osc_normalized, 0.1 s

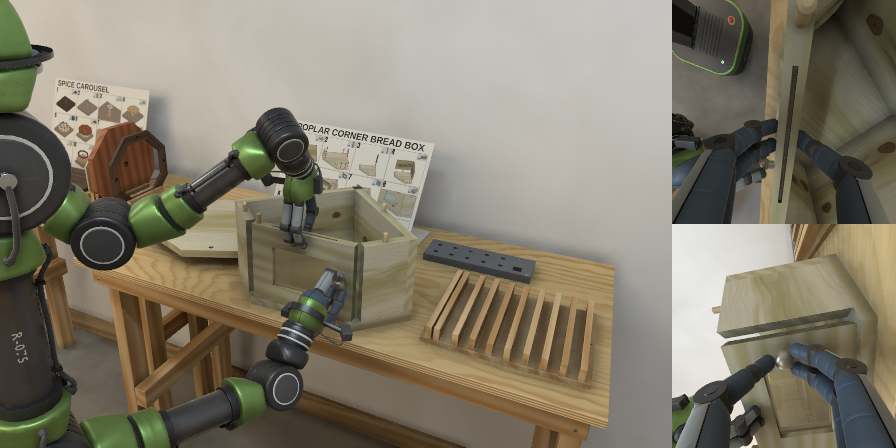R 612 -219 99, 96 28 -2, -4 8 -100, 15, tips 0 -18 145, 12 14 146, -12 14 146. L 620 -117 165, 0 0 -100, 96 28 0, 14, tips 0 17 146, 12 -13 147, -12 -13 146. Base. Camera -91 -815 654, 69 59 -42, 66 -75 2

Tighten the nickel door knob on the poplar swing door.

[0.000, 0.000, 0.000, 0.000, 0.000, 0.000, 0.64, 0.000, -0.017, 0.000, 0.000, 0.018, 0.000, 0.000, 0.021, 0.000, 0.000, 0.000, 0.000, 0.000, 0.000, 0.000, 1.00, 0.000, 0.000, 0.000, 0.000, 0.000, 0.000, 0.000, 0.000, 0.000, 0.000, 0.000, 0.000]
